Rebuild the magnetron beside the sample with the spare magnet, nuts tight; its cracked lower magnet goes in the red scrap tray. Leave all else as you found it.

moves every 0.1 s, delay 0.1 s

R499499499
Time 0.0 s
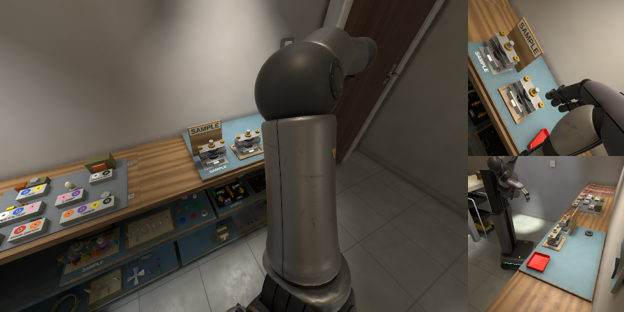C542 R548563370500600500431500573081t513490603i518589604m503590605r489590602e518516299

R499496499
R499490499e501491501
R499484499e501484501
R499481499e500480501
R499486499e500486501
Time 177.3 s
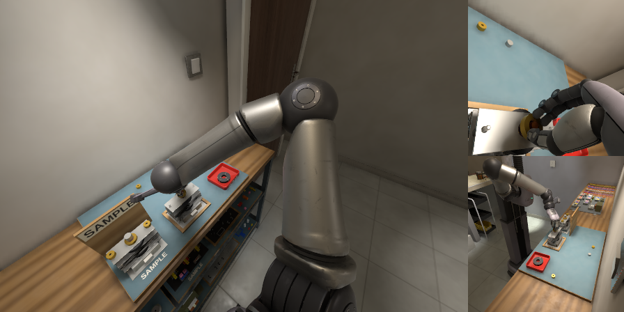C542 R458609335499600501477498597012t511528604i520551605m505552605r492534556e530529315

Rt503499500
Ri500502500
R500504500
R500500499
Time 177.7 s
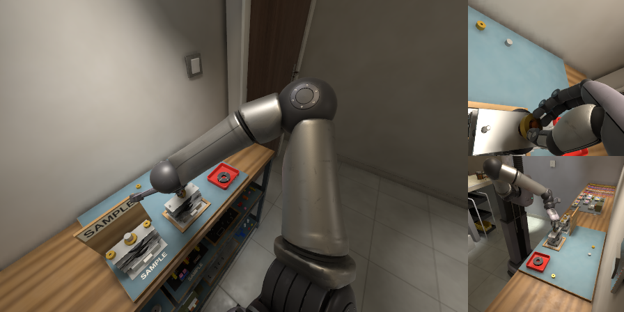C542 R458609335500600501478499598012t512527604i520551605m505552605r492534556e529529315

R500497499t503499501i501502501m501501501
hold
Ri500499500m501500500
R500502499t499500500
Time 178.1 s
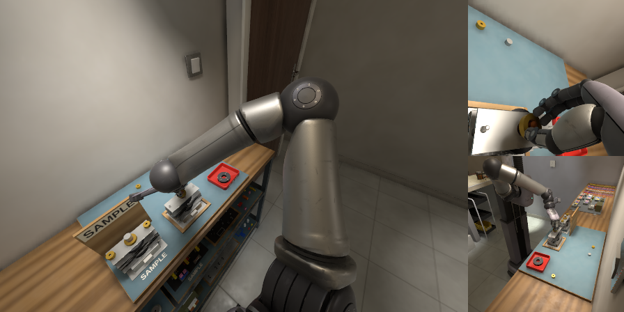C542 R458609334500600500478500598014t514526605i520554606m506552606r492534556e530528314

R500505499500501500500
R500507499500505500500
R499508499500511500500t498500499
R499510499500515500500
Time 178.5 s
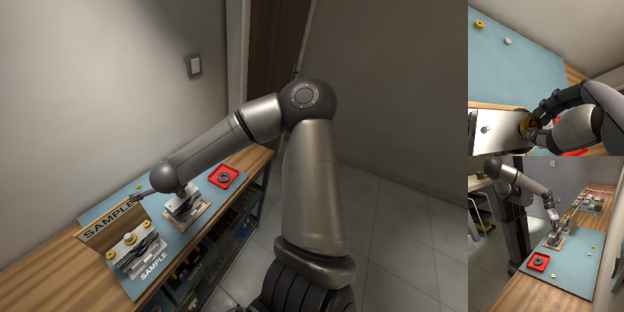C542 R458610335500600501483499599013t513527605i520552605m506552605r492534556e528528315

R500511500499516499500m499500500
R500512500499516499500
R500512500499517499500i500500501
R501511499499517500500
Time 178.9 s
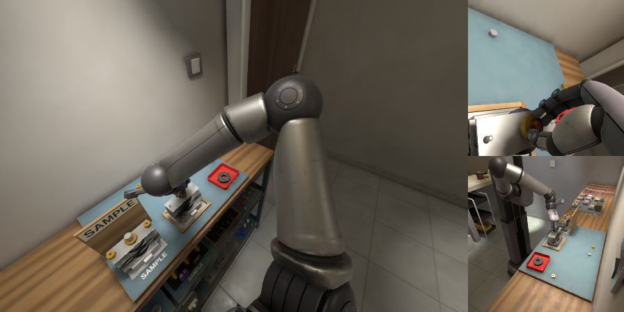C542 R458611335500600501500499600013t511526604i520551605m505551605r492534556e524528315

R501511499499517499500t501501501
R501510499499517499500t502501501
R500510500499516499500t502500501
R500508500500511499500
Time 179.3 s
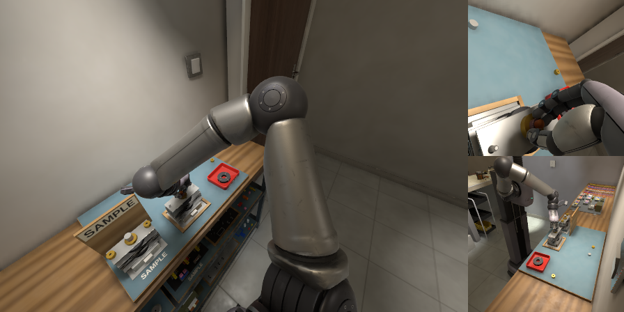C542 R458612335500600501520499598012t511527604i520551606m505552605r492534556e518528314

R501508499i500501500
R501508499499502499500t503500500
Ri500502500m501500500
Rt503500500
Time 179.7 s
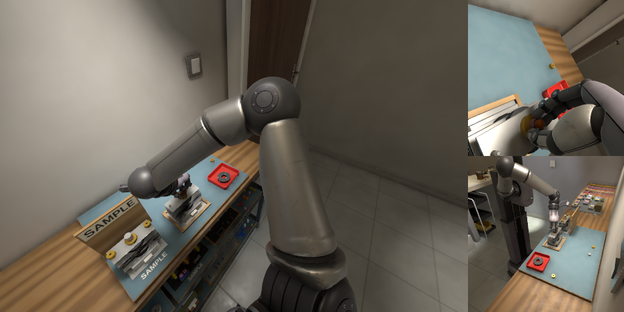C542 R458612335500600501527499596012t511527604i520551605m505552605r492534556e515528314

Rt503496501i500507501m501505501
R500503500t503494500i500508501m500506501
R500498500t503493500i500509501m500507501
R500490500t502488500i500513501m500511501
R498481500t500492500i500508500m500511501
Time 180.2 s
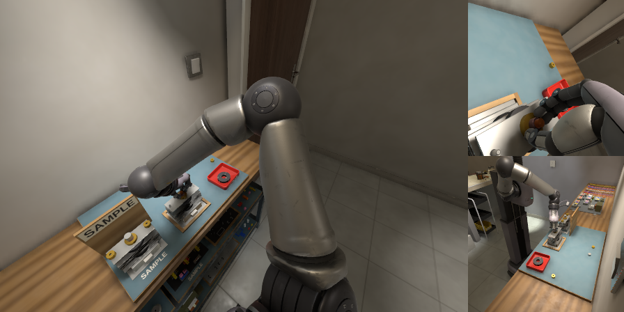C542 R458612334500600500527499596020t514524604i520556605m505555605r492534556e516528314

R489474503500496500500t498497500i500502500m500505500
R477474508500492500500i500498500m500499500
R466486514500488500500
R459499518500485500500t499501500
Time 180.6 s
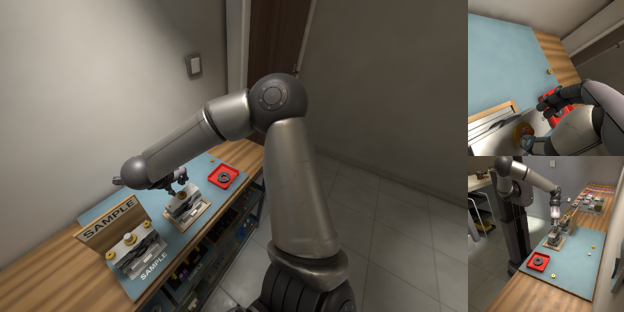C542 R454604336500600500522500598033t513517604i520562606m506563606r492534556e515527312

R456510520500484500500
R455515519501484501500
R455517519501484501500
R456518519501484501500
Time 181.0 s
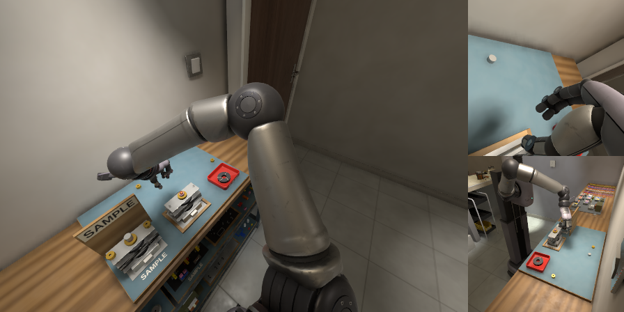C542 R441607342501600500506500600031t513518604i520561606m506561606r492534556e509531314

R456519519500484500500
R456521519500484500500
R456523519500484500500
R457524519501484501500
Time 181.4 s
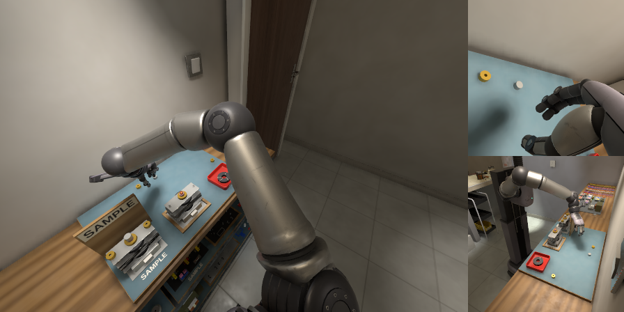C542 R424614350501600500484501599031t513518604i520561606m506561606r492534556e496543316

R457525518501484501500
R459526517501485501500
R466526514500487501500
R475524510500491501500
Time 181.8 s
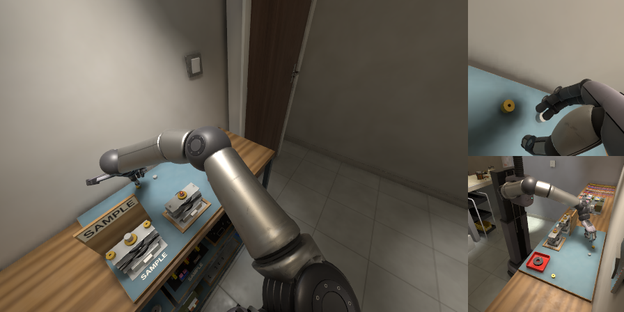C542 R409623357501600500466500594031t513518604i520561606m506561606r492534556e486556315

R486516506
R494507502501498501500
hold
hold
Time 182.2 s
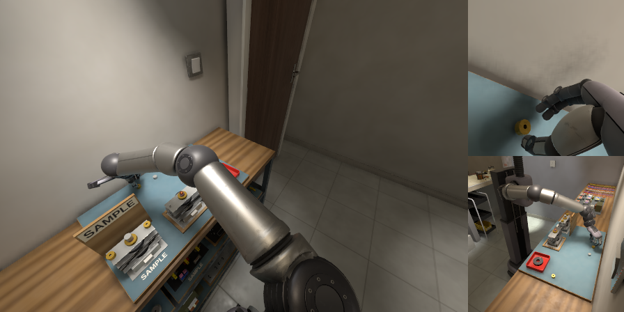C542 R404629359500600500461500592031t513518604i520561606m506561606r492534556e483562315

hold
R500507498500499500500i500499500m500499500
R499514498t500505499i500496499m500497499r500500499
R500517498t500502500i500498500m500498500r501500500
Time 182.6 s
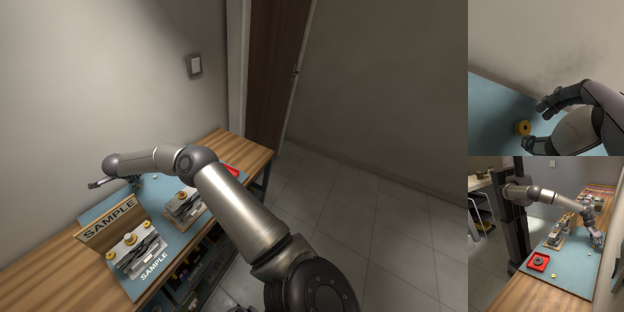C542 R404629359500600500460500592031t513518604i520561606m506561606r492534556e483562315

R500514498t500504499i500497499m500497499r500500499
R500510498t500501500i500497500m500497500r500500501
Rt500503500i500495500m500495500
R500501499
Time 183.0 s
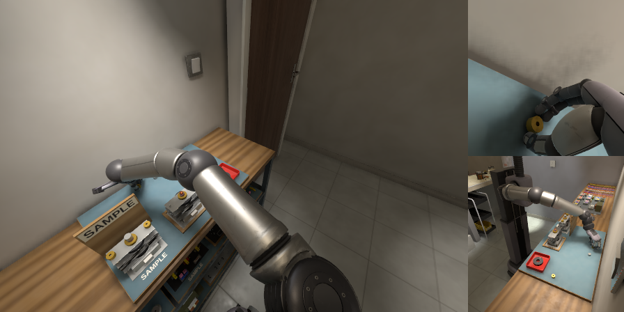C542 R404635359500600500460500592024t513522604i520557605m506558605r492534555e482565314

Rt500503500i500496500m500495500
Rt500503500i500497500
hold
Rt500503500
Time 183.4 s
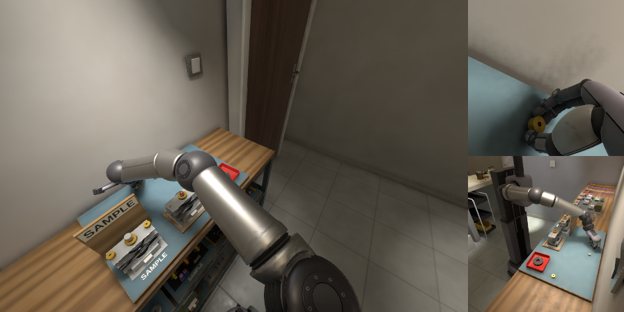C542 R404635359500600500460500592016t513524604i520553605m506553605r492534556e482565314

Rt500502499i500499499m500498499r500500499
Rt500507498i499496498m499496498r500500498
Rt501512496i499493498m499493497r500500497
R501498498
Rr500500498
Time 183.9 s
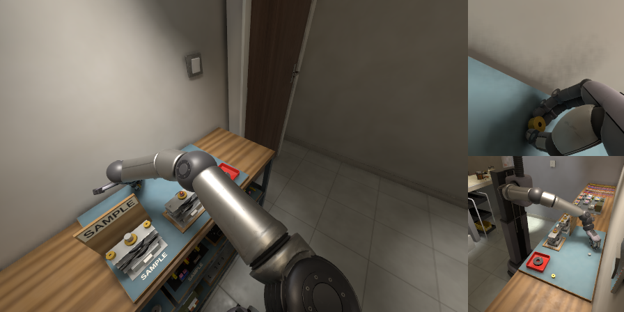C542 R404635359500600500460500592012t513526604i520551605m505551604r492534554e482565314

Rt501511497r500500498
Ri499494498r500500498
Rt501512497r500500498
hold
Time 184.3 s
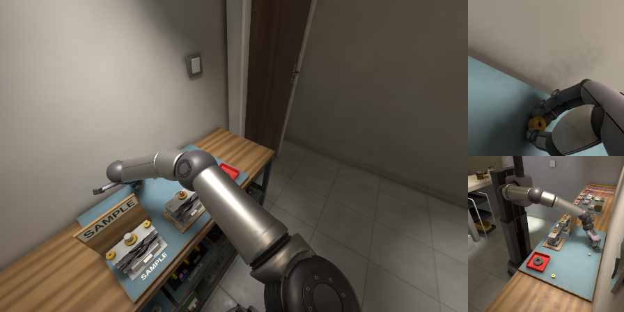C542 R404635359500600500460500592012t513526604i520551605m505551604r492534551e482565315

R501495497500499500500r500500498
R504489495500498500500
R511479491500496500500
R519469486500493500500r500501498
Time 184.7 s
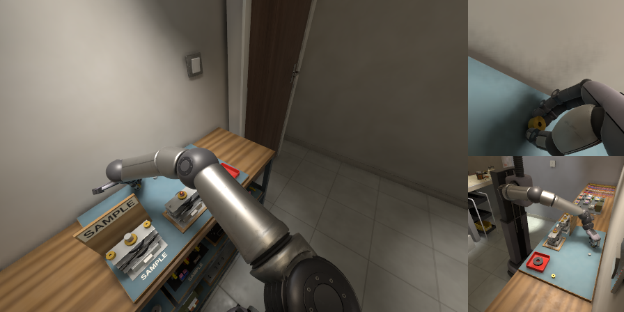C542 R406632357500600500458500591012t513526604i520551605m505551604r492534549e484562316

R526462481500490500500
R530459478500488499500
R532462475500486499500
R534467474499486499500t500512496r500501499
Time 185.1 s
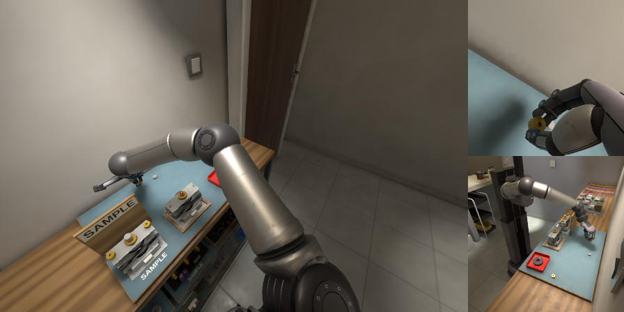C542 R415619351500600501446500584012t513527604i520551605m505551604r492535548e497547319

R536473472499485500500
R537478472499485500500
R538482471500484500500
R538484471500484500500
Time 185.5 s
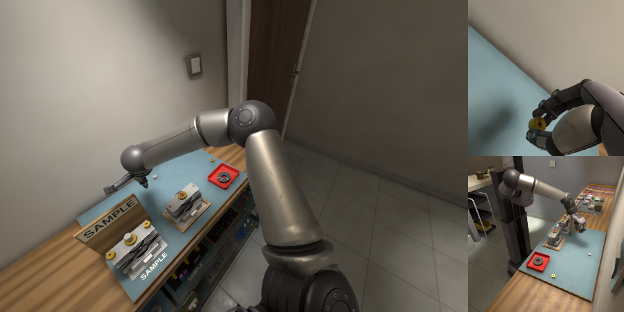C542 R426612343500600500434500575012t512527604i520551605m505551605r492536547e510540321

R538485471500484499500
R538486471500484499500
R538490471499484499500
R538496471499484500500
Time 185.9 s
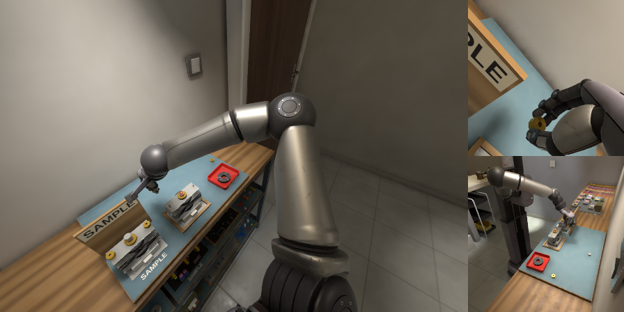C542 R439607333500600501420500560012t512527604i520551605m505551605r492536547e527537321

R533504474499486500500
R525511479500489500500
R515512486500493499500
R507509493
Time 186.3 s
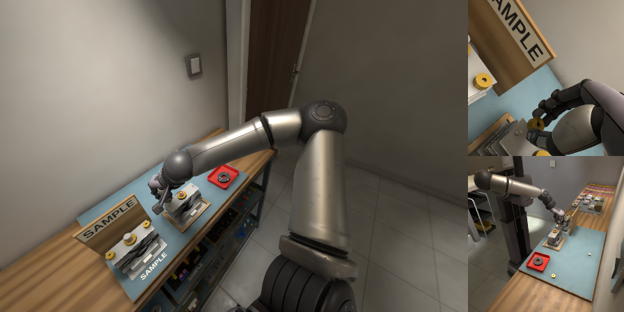C542 R450609324500600500411500546012t512527604i520551605m505551605r492536547e542541321

hold
hold
hold
hold
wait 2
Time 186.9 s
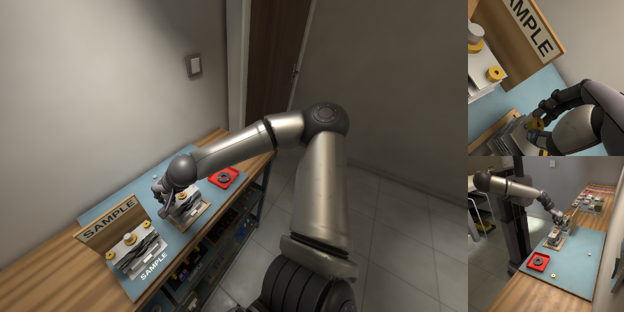C542 R451610324500600500411500545012t512527604i520551605m505551605r492536547e543541321

R499500500
hold
Rt502512496i499493497m500495498
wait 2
R498501500
R497502500
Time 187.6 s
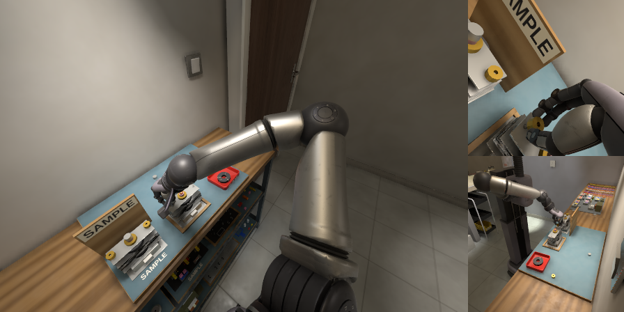C542 R451610324500600500411500545012t512527604i520550605m505551605r492536547e543541321

R497503500
R498504500
R499504499
R500504499
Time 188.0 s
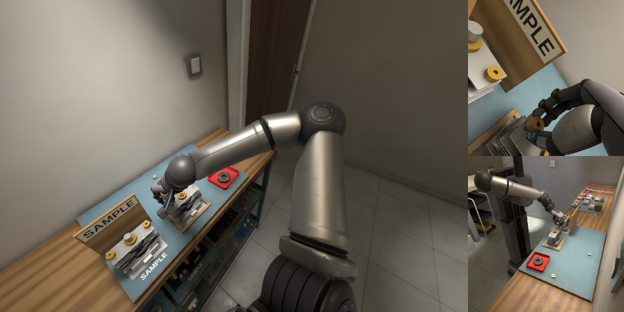C542 R450611325500600500411500545012t512527604i520550605m505551605r492536547e542541322

hold
hold
hold
R499501500
